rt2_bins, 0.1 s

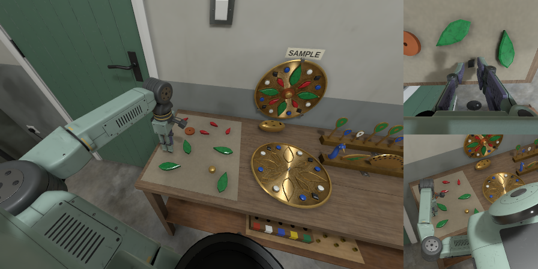R 568 335 828, 0 0 -100, -99 -17 0, 27. Base. Camera 231 33 1305, 65 29 -70, 41 -91 0

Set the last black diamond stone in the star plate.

0 128 128 126 128 128 128 197 128 128 128
